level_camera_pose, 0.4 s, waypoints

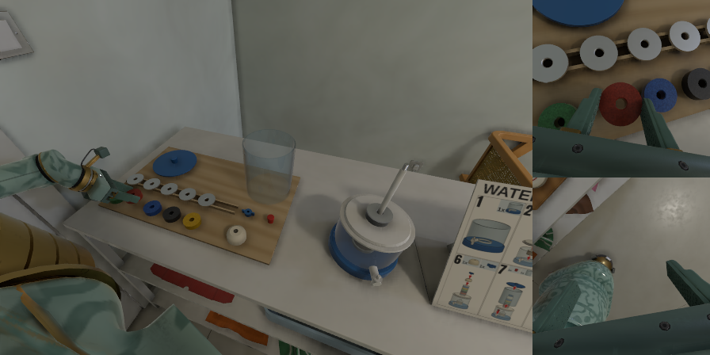R 438 601 -139, 0 100 0, 72 0 -69, 110. L -426 500 471, 40 83 39, 69 0 -72, 50. Base. Head 36 42. Camera 1337, 0 67 74, 100 0 0
R609650215500600500572500431110 L393625368540583539569500428050 B500500500 E500500

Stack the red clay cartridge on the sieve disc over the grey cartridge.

R610650215 L425609364545583535561500421040 E499500
